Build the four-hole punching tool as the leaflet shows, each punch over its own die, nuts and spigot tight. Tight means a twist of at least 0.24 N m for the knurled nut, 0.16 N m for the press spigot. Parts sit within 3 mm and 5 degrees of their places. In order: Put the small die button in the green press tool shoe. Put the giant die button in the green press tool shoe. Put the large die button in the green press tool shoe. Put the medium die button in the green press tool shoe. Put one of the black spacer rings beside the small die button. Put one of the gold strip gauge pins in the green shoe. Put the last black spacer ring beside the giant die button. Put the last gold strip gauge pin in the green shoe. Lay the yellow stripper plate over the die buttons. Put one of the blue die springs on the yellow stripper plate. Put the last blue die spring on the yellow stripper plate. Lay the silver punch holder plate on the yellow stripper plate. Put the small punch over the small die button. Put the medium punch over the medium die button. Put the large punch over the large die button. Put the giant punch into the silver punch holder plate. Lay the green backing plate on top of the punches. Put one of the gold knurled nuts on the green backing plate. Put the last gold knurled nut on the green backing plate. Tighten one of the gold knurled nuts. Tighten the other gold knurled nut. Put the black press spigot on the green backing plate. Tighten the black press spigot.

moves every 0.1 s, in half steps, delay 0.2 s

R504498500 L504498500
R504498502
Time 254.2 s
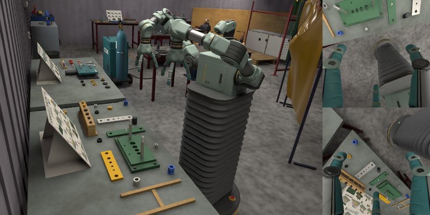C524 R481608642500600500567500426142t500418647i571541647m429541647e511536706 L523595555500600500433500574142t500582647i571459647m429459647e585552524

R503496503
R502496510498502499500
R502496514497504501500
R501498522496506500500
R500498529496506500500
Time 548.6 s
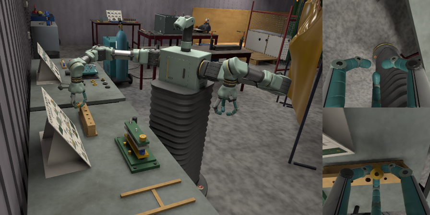C524 R390660595497600499505501600025t500481646i519511646m483510646e406594663 L587629529500600501409500458027t500521632i519489633m481489633e653591543

R592478439500418503500
R592478439502418504500
R592476439502418504500
R592474442502418504500
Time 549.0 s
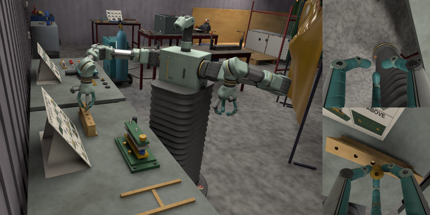C524 R407656583495600498456499590025t500481646i519511646m483510646e407590653 L587629529500600501409500458027t500521632i519489633m481489633e653592543

R591474446503418502500
R590474448503418502500
R590474448505418504500
R593474440504418505500
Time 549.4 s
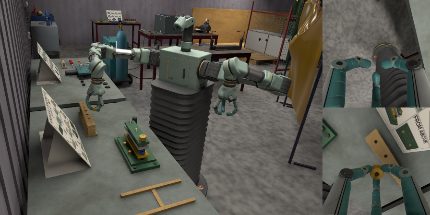C524 R423652572494600498417496556025t500481646i519511646m483510646e411586641 L587629529500600501409500458027t500521632i519489633m481489633e653592543

R600474435504418505500
R606472430504418505500
R612468429504418505500
R617468425505424504500
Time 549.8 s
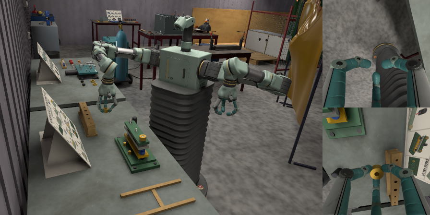C524 R440648561492600497401493508025t500481646i519511646m483510646e418580625 L587629529500600501409500458027t500521632i519489633m481489633e653592543

R619470422505432504500
R614476429503446502500
R602482439500460503500
R571498459499478502500
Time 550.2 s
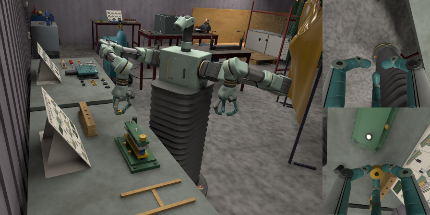C524 R461643547491600497408490463025t500481646i519511646m483510646e433575607 L587629529500600501409500458027t500521632i519489633m481489633e653591543

R540510477500490500500i478485487m521486487
R513514492
R502506501
hold
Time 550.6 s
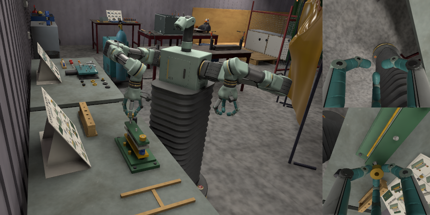C524 R473643539491599496414490451025t500480646i519511646m483509646e440575600 L587629529500600501409500458027t500521632i519489633m481489633e653591543

hold
hold
hold
hold
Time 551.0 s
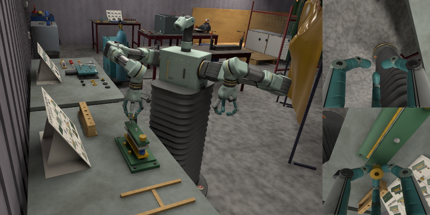C524 R473644539491600496414490451025t500480646i519511646m483509646e440575600 L587629529500600501409500458027t500521632i519489633m481489633e653591543

hold
R496498505
hold
hold
hold
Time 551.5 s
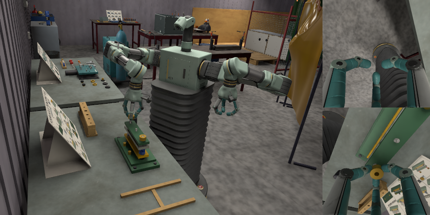C524 R473644539491600496414490451025t500480646i519511646m483509646e440575600 L587629529500600501409500458027t500521632i519489633m481489633e653591543

R499496504499500502500
R498500509496500502500
R498502513495500504500
R498504513
R498506509
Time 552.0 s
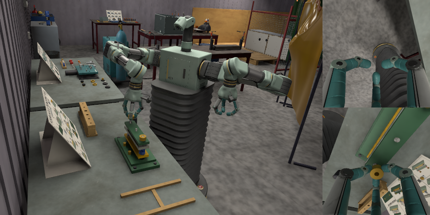C524 R473644539490599495414489451025t500480646i519511646m483509646e439575601 L587629529500600501409500458027t500521632i519489633m481489633e653591543

R498504503
R497502500
R496500499
R494500501501500496500
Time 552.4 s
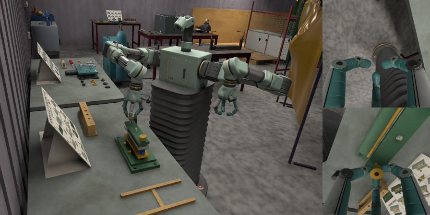C524 R472646540489599494414487451025t500480646i519511646m483509646e438576601 L587629529500600501409500458027t500521632i519489633m481489633e653591543

R494498501503500490500
R493498500506500485500
R494500501508500483500
R494504501506500485500
